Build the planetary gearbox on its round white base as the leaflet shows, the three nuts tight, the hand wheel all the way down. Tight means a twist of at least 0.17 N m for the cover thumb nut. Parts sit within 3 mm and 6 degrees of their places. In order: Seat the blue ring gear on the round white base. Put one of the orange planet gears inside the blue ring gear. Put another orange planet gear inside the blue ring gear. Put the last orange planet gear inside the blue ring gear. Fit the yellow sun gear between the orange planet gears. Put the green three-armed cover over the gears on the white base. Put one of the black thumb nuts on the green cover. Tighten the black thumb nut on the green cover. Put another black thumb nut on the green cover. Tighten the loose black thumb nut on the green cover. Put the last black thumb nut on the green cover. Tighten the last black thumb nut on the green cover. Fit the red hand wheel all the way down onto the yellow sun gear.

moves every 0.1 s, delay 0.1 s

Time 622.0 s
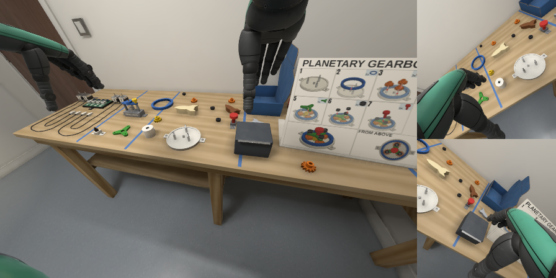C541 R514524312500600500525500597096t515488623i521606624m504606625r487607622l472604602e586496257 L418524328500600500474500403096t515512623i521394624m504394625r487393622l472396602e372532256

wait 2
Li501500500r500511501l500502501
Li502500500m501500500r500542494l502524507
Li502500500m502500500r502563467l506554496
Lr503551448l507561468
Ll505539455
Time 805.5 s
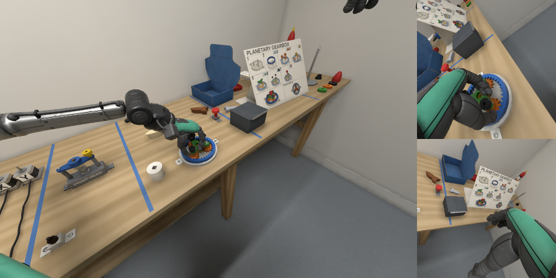C541 R556496314500600501509499600096t515488623i521606624m504606625r487607622l472604602e602498241 L479578332500600499429500430034t515476625i524431626m510424627r490459565l479461559e384522279

L494500507501448501500m495511497
L491500508501445502500m493512497
L488500509501442502500m492513496
L492501505501442501500i500499500m495505498e543486531
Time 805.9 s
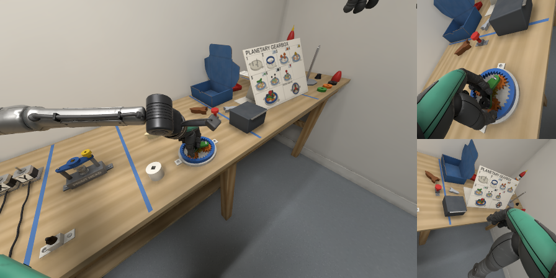C541 R556496314500600501509499600096t515488623i521606624m504606625r487607622l472604602e602498240 L479578333500600500494500400030t515476625i524431626m507431625r490460566l479461559e392519286

L499500501500444501500e550484530
L502499499500445502500m501496501
L502500499499445502500m501495502e551487520
L500499500499445502500m501496501e550475512
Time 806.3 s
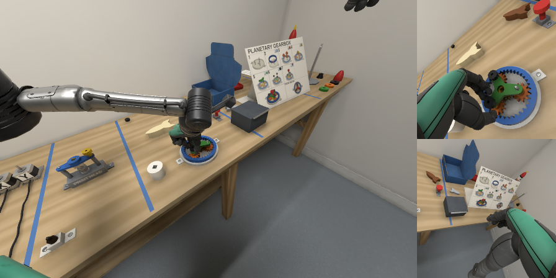C541 R556495314500600500509500600096t515488623i521606624m504606625r487607622l472604602e602497241 L479577333501600501568500427030t515476625i524430626m505433624r490460566l479461559e410514297

Re500498499 L499498500500445501500e547474506
L499499500500446501500e540482503
Re500504503 L500499500500461501500e526492501
L501498501500483500500
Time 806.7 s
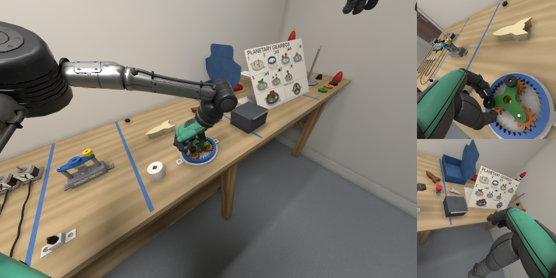C541 R556496314500600500509500600096t515488623i521606624m504606625r487607622l472604602e603498240 L479578333500600500600500495031t515476625i524430626m506430625r490460566l479461559e430506300

hold
L499499499500500500500
hold
Lt500498500i500502500
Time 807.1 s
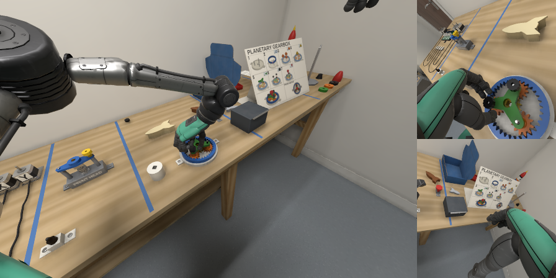C541 R556496314500600500509500600096t515488623i521606624m504606625r487607622l472604602e603498241 L479578333500600500600500503031t515476625i524430626m506430625r490460566l479461559e432505300

L501500500500501500500t500494500i500506500m500504500
L500500500500502500500
L500500500500503500500t500495500i500506500m500504500
L500499500500504500500t500495500i500504500m500504500
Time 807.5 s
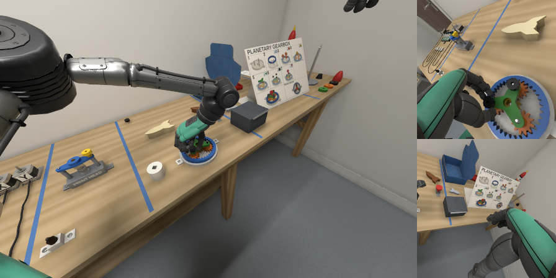C541 R556496314500600500509500600096t515488623i521606624m504606625r487607622l472604602e603498241 L479578333500600500600500501022t515471625i524436626m506434625r490460566l479461559e432505300

L500499500500507500500t500500499i500501500m500504501
L500499500500510500500t500498499i499503499m501500500
L500500499500520500500t501487496i499508497m500504497r500500498l500500499
L500500499500532500500t502479493i498511496m500507496r500500497l501500497e486492494
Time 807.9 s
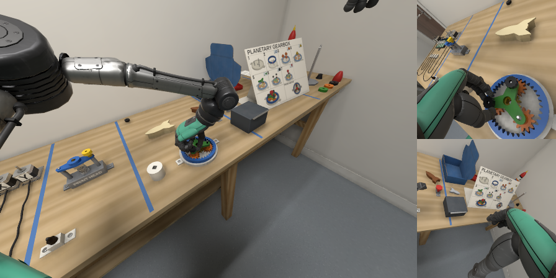C541 R556496314500600500509500600096t515488623i521606624m504606625r487607622l472604602e603498241 L479578333500600500599501489020t515471624i524437626m506436626r490460566l479461559e431504300

L500499499499544500500t502479494i498511497m500508497
L499499499499552500500t502478493i498512497m500508497r500500497l501499497e467492487
L499499499500557500500t502476491i498514495m500510496r500500497
L499500499500558500500t503473489i498515494m499511495l500500498
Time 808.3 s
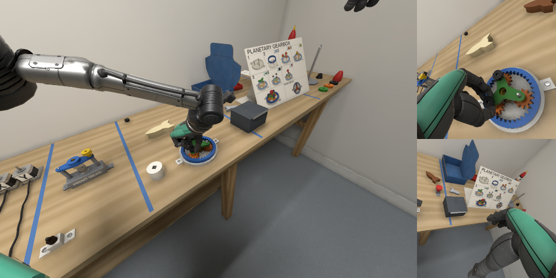C541 R556495314500600500509500600096t515488623i521606624m504606625r487607622l472604602e602498241 L479578333500600500571500429017t515469624i524438626m506436625r490460562l479460556e421501296

L499500499499558500500t502475491i498514495m499510496r500500497l500500498e444519478
L499500498499558500500t502476491i497513496l500500498e441530474
L499500499500557499500t502477491r500499497l500499498
L498500499500555499500t502479492m500509496l500499498
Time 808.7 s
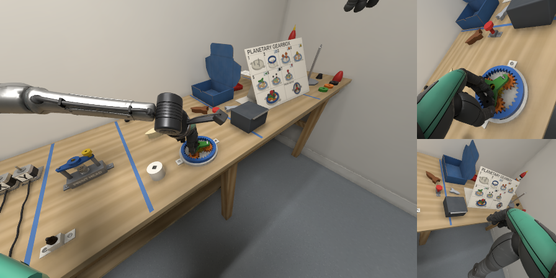C541 R556496314500600500509500600096t515488623i521606624m504606625r487607622l472604602e603498241 L479578333499600500493500400016t515468624i524438626m505436625r490460559l479460553e399508288

L499500499500551500500t502480493i498513496r500499498
L499500500499546500500t502481493r500499499l500499499
L499500500499542499500t502482494i498512496m500508497r500499499l500499499
L499500501499541499500t502483494r500499499
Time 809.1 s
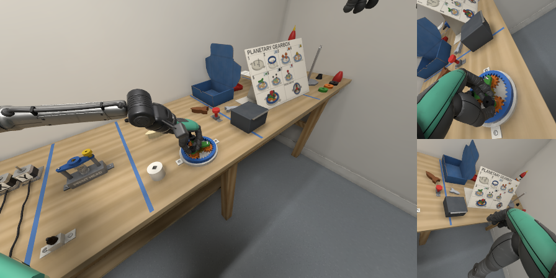C541 R556496314500600500509500600096t515488623i521606624m504606625r487607622l472604602e603498241 L478578333499600500429499430016t515468624i524438626m505436625r490459557l478459551e386517279

Re500501500 L499501501500542500500r500499499e502515506
L499501501500543500500r500499499e507522512
L498501501500548500500t502481494e514522519
L499501501499554501500t502479493i498512496m500508497
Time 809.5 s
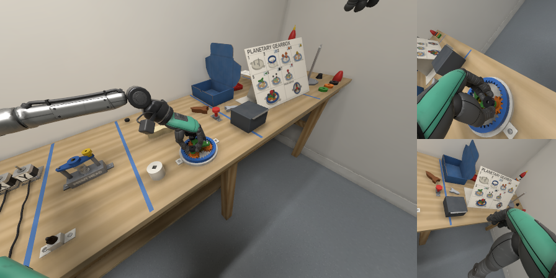C541 R556495314500600500509500600096t515488623i521606624m504606625r487607622l472604602e603498241 L478578333500600500401500484016t515468624i524438626m505437625r490458556l478458551e387523280

L499501501499558501500i498513495
L499501501499559501500
L499501500499559501500e545502531
L500500500499557501500
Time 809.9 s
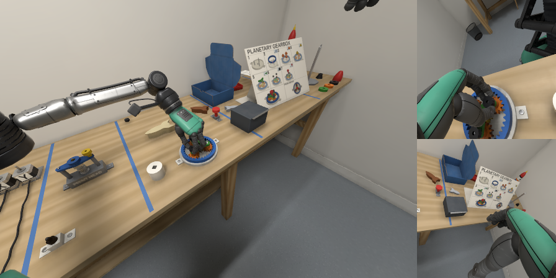C541 R556495314500600500509500600096t515488623i521606624m504606625r487607622l472604602e603498241 L478577333500600501422500562016t515468624i524438625m505437625r490458556l478458551e399527292

L500500500500538501500t502477492i498513496m501510496
L500500500500515501500
L499500499500503501500m500509496
Lt501483495i498510497m500506498r499499500
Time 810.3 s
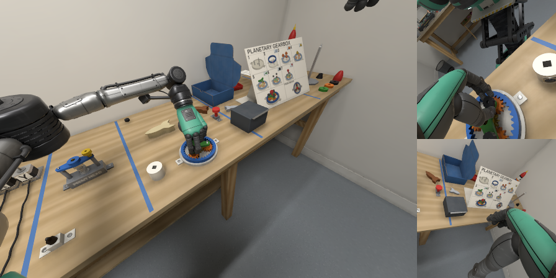C541 R556495314500600500509500600096t515488623i521606624m504606625r487607622l472604602e602498241 L478577333500600500456500590016t515469624i525439625m507437624r490458556l478458551e412527299

Lt501488497i498507498m500504499
L499500500500497501500t501495499i499502500m500502500r500500499
L499500500501493500500t501500500i500499500m500500499r501501500
L499501500501482500500t501501500i500499500m500499500e484498492
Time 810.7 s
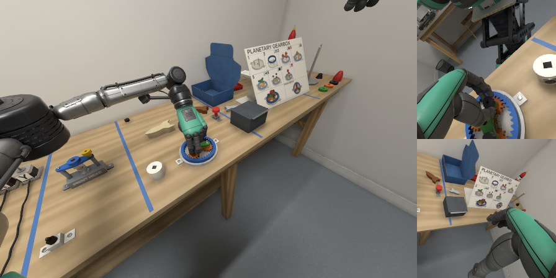C541 R556495314500600500509500600096t515488623i521606624m504606625r487607622l472604602e602498241 L478577333500600500454500589018t514470625i524438626m506436625r490457556l478458551e412527299

L499501499500469500500t501501500i500498500m500499500
L499500500500457500500t501502500i500498500m500498500
L500500500501449499500t500505500i500494500m500495500r500500501l500500501e460498473
L500499499501445499500i500493499m500494499r500501502l500502504
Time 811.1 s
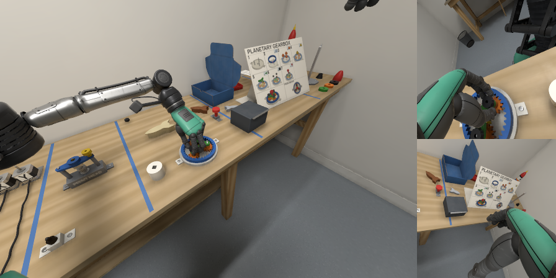C541 R556495314500600500509500600096t515488623i521606624m504606625r487607622l472604602e603498241 L478578333499600500417499556023t515472625i525435626m506433625r491458556l478458551e402527294

L500498499501445499500i499495499m500495500r499501506l500501503
L501498499501448499500i499498500m500499501r499501505l501502505e472496472
L501499499501452499500m500502501l500500503
L501498499501454499500i500501500r500500502l500500503
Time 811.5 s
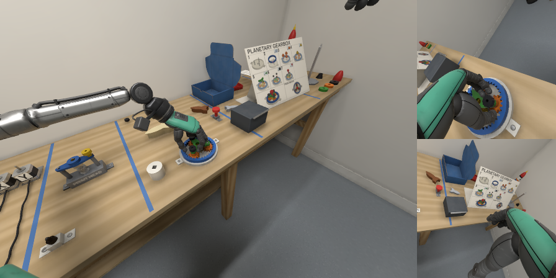C541 R556495314500600500509500600096t515488623i521606624m504606625r487607622l472604602e603498241 L478578333499600500402499482033t514476625i524429625m507427626r490459561l478460556e388526282

L500499500501455499500t501500500r500500502l500500502
L499500502501455499500m498506498r500500502e498495497
L497500504501453500500m497508497r500500502
L495500505501451501500m497509497r500500502l501500501
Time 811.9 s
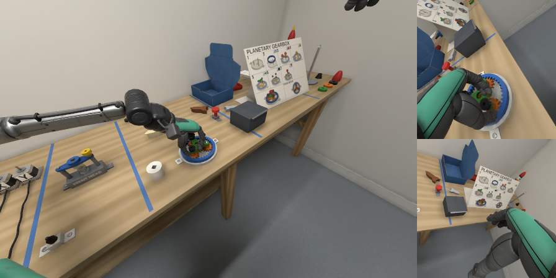C541 R556495314500600501509499600096t515488623i521606624m504606625r487607622l472604602e602498241 L479578331501600500432500427034t515476625i524431625m510424627r490459564l478460558e384524278

L493500507501448501500m495511497e521490521
L491500508501444502500m493512496e532488529
L488499509501440503500m491513496l500501501e541487533
L492501505500441501500m496505498e547491533
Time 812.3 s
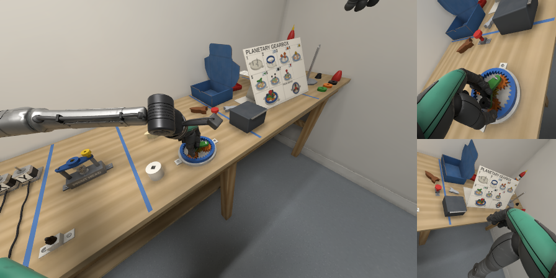C541 R556495314500600501509499600096t515488623i521606624m504606625r487607622l472604602e602498241 L479578332501600500499500400030t515476625i524431625m507431625r490459565l479460559e392521287

L499500501500443501500m499502499e549492530
L502499499500444502500m501496502e551490525
L502499499500444502500m501495502e552479518
L500499500500444502500e550468510
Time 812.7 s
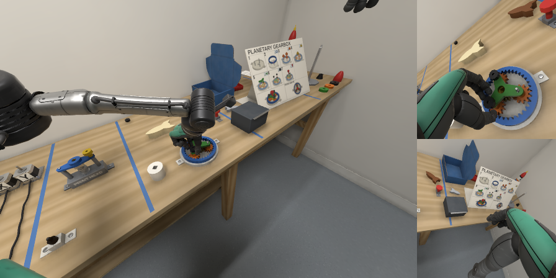C541 R556496314500600500509500600096t515488623i521606624m504606625r487607622l472604602e602498241 L479578333501600501573500431029t515476625i524431625m505433624r490459565l478461560e411517298

Re500500500 L499499501500444501500e548467503
L499498501500444501500e541475500
L500498500500460500500
L500498500500482500500
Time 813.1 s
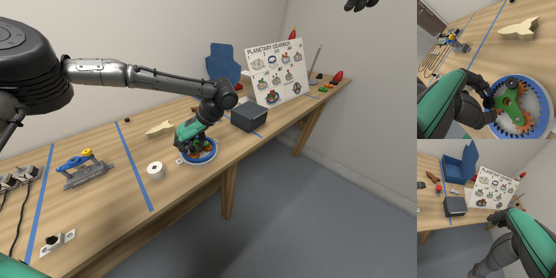C541 R556495314500600500509500600096t515488623i521606624m504606625r487607622l472604602e602498241 L479578333500600501600500504030t515476625i524431625m506431625r490459565l478461560e431505300

hold
hold
L500500499500502500500t500498499m500501500
L501500499500503500500t500494499i500504500m500504500
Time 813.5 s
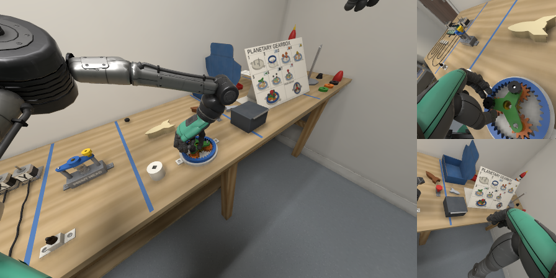C541 R556495314500600500509500600096t515488623i521606624m504606625r487607622l472604602e603498241 L479578333500600501599500511030t515476625i524431625m506431625r490459565l478461560e433505300

L500500500500504500500t500495500
L500499500500505500500i500504500m500505500
L500499500500507500500t500497500i500504500m500505500
L500499499500512500500t500502500i500504500
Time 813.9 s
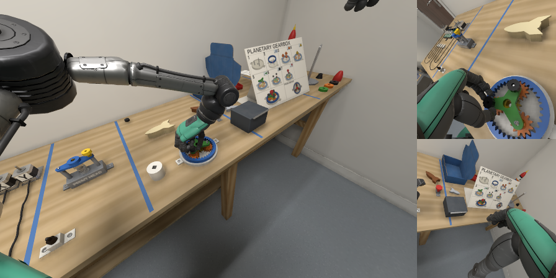C541 R556495314500600500509500600096t515488623i521606624m504606625r487607622l472604602e603498241 L479578333500600501600500505022t515471625i524435625m506435625r490459565l478461560e432505300

L500500499499523500500t500497499i500501500m500501499e492493496
L500500500499535500500t501487496i499504498m500505497r500500498l501500498
L500500499500546500500t502478493i498508497m500509496r500500497
L499500499500553500500i498509497m500510496l501499497e467491487
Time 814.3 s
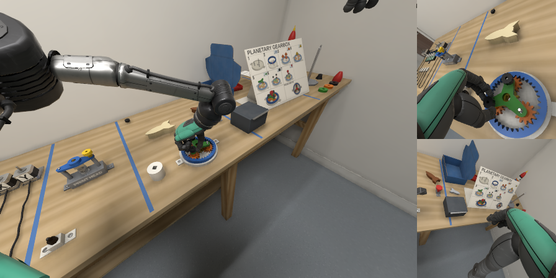C541 R556496314500600500509500600096t515488623i521606624m504606625r487607622l472604602e603498241 L479578333500600500594500466018t516469624i524437625m506437625r490459565l479461559e429503299

L499499499500556500500t500482494r500500497
L500499499500557500500t499483494m500508497r500500497l501500497
L500500499499557500500m500507497l500500498e446518480
L500500499499557500500t496483494r500500497l500500498e444531477
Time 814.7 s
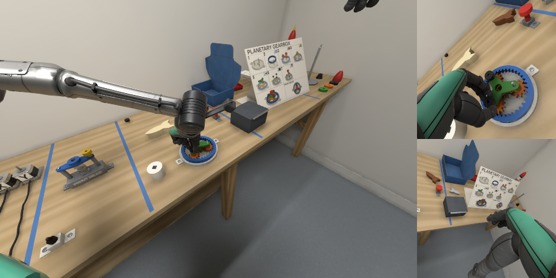C541 R556495314500600500509500600096t515488623i521606624m504606625r487607622l472604602e603498241 L479578333500600500539500408016t520468624i523437625m506437625r490459561l479461555e412501293

L499500499500557500500t495481494i499510497m500509497l500500498
L499500499501553500500t494479492i499512496m500510496r500499497l500499498
L501499499501534499500t494476491i499514495m500510496l500499498
Lr500499498l500499498
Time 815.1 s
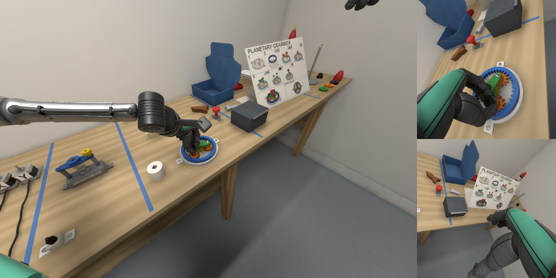C541 R556495314500600500509500600096t515488623i521606624m504606625r487607622l472604602e603498241 L478577333499600501464500407015t521467624i523436625m505439624r490459558l478460553e391513282

L501499499500503500500t492477491r500499499
Lr500499499l500499499
hold
L501500500500503500500t492474488i497515494m501512494r499499499
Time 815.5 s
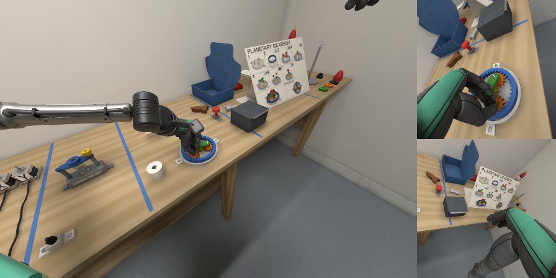C541 R556495314500600500509500600096t515488623i521606624m504606625r487607622l472604602e603498241 L478577333500600501459501409014t521467624i524436625m504439624r490458556l478459551e389514280

L500500500499518500500t492471486i497516494m501513493
L499500500499534501500i497516494
L499500501499542500500t491471486i497517494
L500500501500543500500t490471486
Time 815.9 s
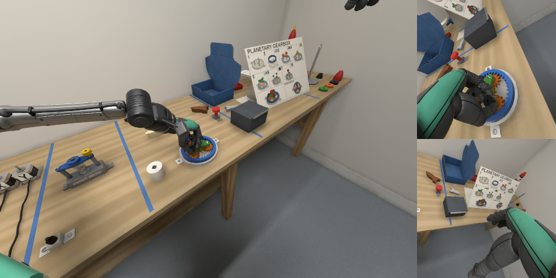C541 R556495314500600500509500600096t515488623i521606624m504606625r487607622l472604602e603498241 L478578333499600500433499426013t522466623i524436625m504439624r489457556l478458551e386516278

Re500499500 L500500501500544500500t488472486m501513494e502513506
L499500502500546500500e507520512
L499500503500548500500t485472486m501515493e514521519
L498500505500551500500t484474487i498511495m500516492
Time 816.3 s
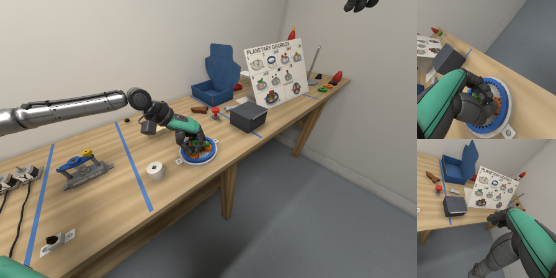C541 R556495314500600501509499600096t515488623i521606624m504606625r487607622l472604602e602498241 L478578333500600500402500481008t524463622i523442623m505438624r489457556l478458551e386522281

L497500507500554500500t496473487i498510496m499517493
L498500508500556500500
L499499508500557501500t494484492e545499532
L500499506500547501500t492489495i499509497m501514494
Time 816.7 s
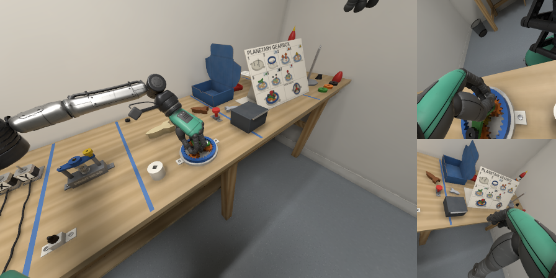C541 R556495314500600501509499600096t515488623i521606624m504606625r487607622l472604602e603498241 L479578332501600500418500557000t528449617i522443623m504440624r489457556l478458551e398527292

L499498506500525501500t490495498i499508498m501510496
L498498505500508501500t488500501i500506498m501506497
Lt487506503i500504499m501503498
Lt486510505i500502500m501501500
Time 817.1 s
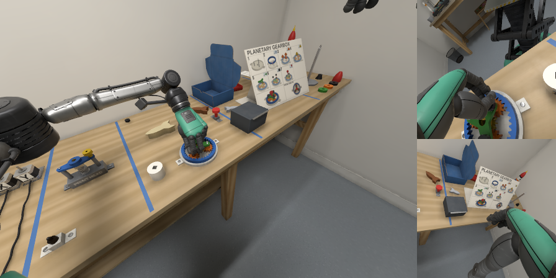C541 R556496314500600501509499600096t515488623i521606624m504606625r487607622l472604602e603498241 L479578333501600499441501580000t530446616i523441624m505443623r489457556l478458551e408527298

L497499505501498501500t489512506i500501500m501501500
L497499504501496501500t489518507i500497501m501496501r500500503l500501501
L496499504501488501500t489526508i501492501m501491501r501502508l501502505
L496500504501475501500t489529508i501490501m500490501r500502506l501502508
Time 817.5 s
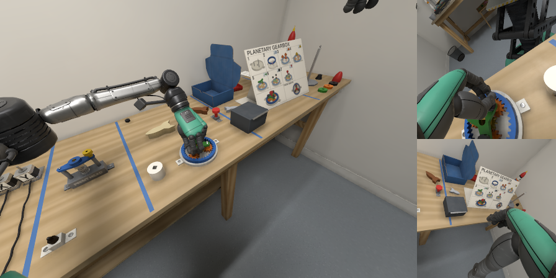C541 R556496314500600501509499600096t515488623i521606624m504606625r487607622l472604602e603498241 L479578332501600500437501578000t530448617i523439625m506439625r490458557l478459552e407527297

L497501504501463501500t487532507m500492500r500501503
L498503505501455501500t484535507m500496500r500500502e468497477
L499503503500451501500t482526502r500500502e468496474
L500500499500449500500t494504500r500500502
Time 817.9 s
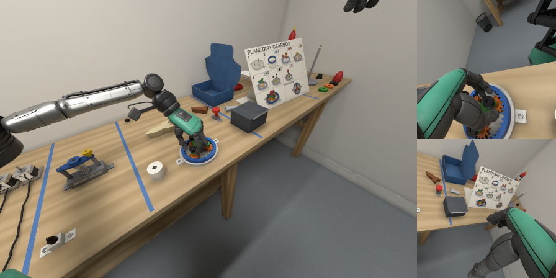C541 R556495314500600500509500600096t515488623i521606624m504606625r487607622l472604602e603498240 L478578333500600501405499532036t516481625i524430626m506430625r490459563l479461559e396526290

L500498497501450499500t501493499r500500502
L500498497501453499500t504490500e482494479
L500499499500455500500
L500499501500455500500m499504499
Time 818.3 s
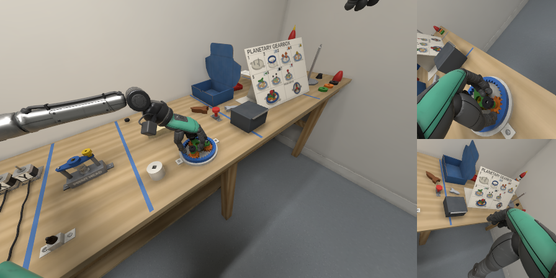C541 R556495314500600501509499600096t515488623i521606624m504606625r487607622l472604602e602498241 L478578332500600500407500463035t514478624i524430626m508426626r490459565l479461559e386525280

L499500502501456500500m498506499
L496500504501469500500m497507498
L494500506501485501500m496509498
Lm495510497
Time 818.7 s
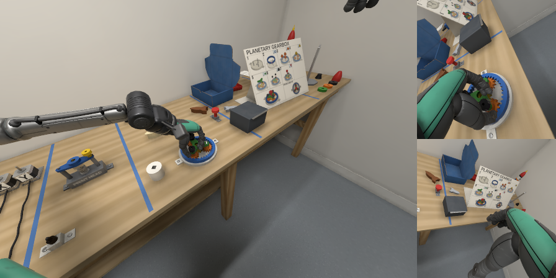C541 R556496314500600501509500600096t515488623i521606624m504606625r487607622l472604602e602498241 L479578331501600500436501423034t515477625i524430626m510425627r490459566l479461559e384524279

Lm494510497
Lt500498500i500503500m495510497
L490500508501499502500t500494500i500506500m496512498
L488500509i500507500m497515499
L488500509501500502500t500494499i500507499m496510498
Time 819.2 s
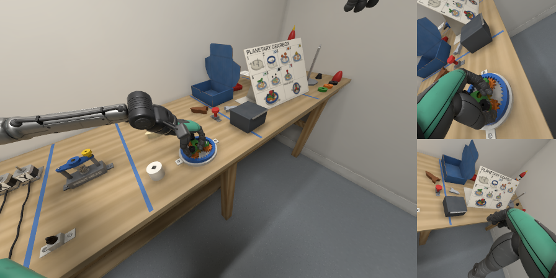C541 R556496314500600501509499600096t515488623i521606624m504606625r487607622l472604602e602498241 L480578331501600499435501424030t515475625i524433626m510426627r490459566l479461559e384524279

L489501508501501502500t500495499m495513497
L490502508501504502500t500496500
L490502508501508502500
L490502507501518503500t500500499i499500500m495511496
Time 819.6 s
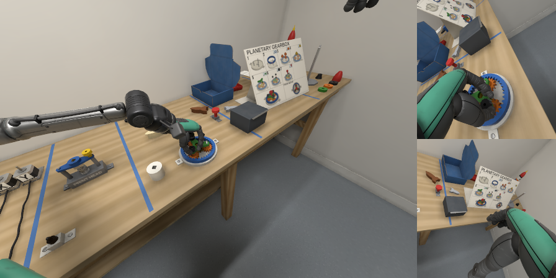C541 R556496314500600501509499600096t515488623i521606624m504606625r487607622l472604602e602498241 L479577332502600500431501428021t515469624i524439625m511427629r490459566l479461559e384524279

L491502507501530503500t500490496i499505498m495516494r500500499l500500499e502498502
L492502508500538502500t501479491i498510496m495521491r500500497l500500497
L494502507500543502500t501468485i497515494m496527488l501500497
L496502507501546501500t499469486r500500497
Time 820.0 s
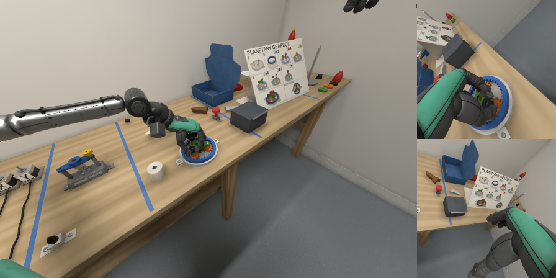C541 R556496314500600501509499600096t515488623i521606624m504606625r487607622l472604602e602498241 L479578333500600499408500461017t520467623i524441624m508429628r490459564l478460558e385525280

L497501508501549500500t498472487r500500497l501499498
L498500508500550501500t495479490m499518492l500500498e530501528
L498500507500551501500t492487493r500500497l500500498e535500529
L498499506500539500500t490491495i499512495m499512494l500500498e529501522
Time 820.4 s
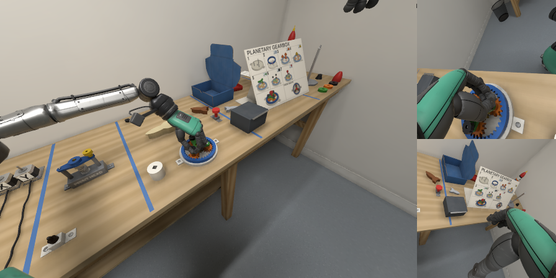C541 R556496314500600501509499600096t515488623i521606624m504606625r487607622l472604602e602498241 L479578333499600500404500530000t529450617i522442624m506440624r490459561l479460555e394526289

L497498505500519499500t489497499i499511496m499509496r500499497l500499498e515500510
Lt488502501i500508497m499506497l500499498
Lt488505503i500507498m500504498r500499498l500499498
Lt491509505i500505499m500502499
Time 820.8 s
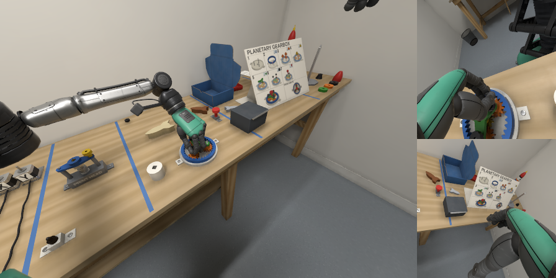C541 R556495314500600501509499600096t515488623i521606624m504606625r487607622l472604602e602498241 L479578333500600500420500561000t530447616i522442624m505443623r490459558l478459552e401526294

Lt490511505i500503499m501501499
L497499506t490520507i500496500m501494501r500501502l501502502
Lt489529509i501489501m501488502r500501505l501502505
Lt489532509i501488501m500488502r500501505
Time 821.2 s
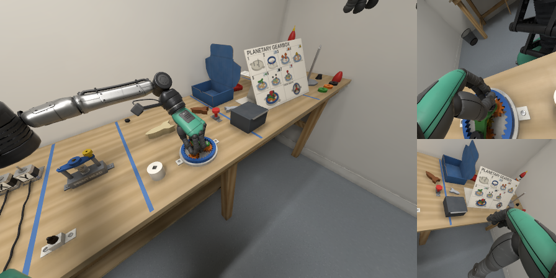C541 R556496314500600501509499600096t515488623i521606624m504606625r487607622l472604602e602498241 L479578333500600500420500560000t530447616i523441624m506440623r490459557l478459552e402526294

Lt486537509
Lt483540507i500496500r500500502l500500502
Lt481542506r500500502
Lt485517500l500500502
